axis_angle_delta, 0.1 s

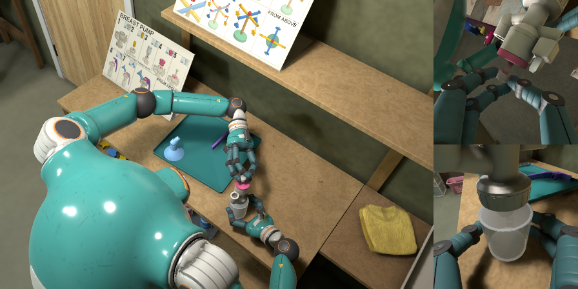R 362 -107 43, 28 91 -31, 96 -29 0, 55, tips 0 -36 145, 12 36 146, -12 37 146. L 372 -105 206, -68 -70 -21, 71 -56 -43, 1, tips 0 10 144, 12 -17 147, -12 1 143. Base. Camera -212 -392 1176, 51 35 -79, 62 -78 6

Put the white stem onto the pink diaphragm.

right position: 0.0 0.0 0.0; rotation: -0.04 0.99 0.13 0.1; gripper: 4.0; thumb: 0.0 2.7 -0.8; index: 0.0 -2.2 -0.5; middle: 0.0 -2.4 -0.6
left position: 0.0 0.0 -0.3; rotation: 0.92 -0.39 -0.01 0.2; gripper: 0.0; thumb: 0.0 -0.6 -0.2; index: 0.0 1.0 -0.4; middle: 0.0 0.3 -0.1
base: 0.0 0.0 0.0
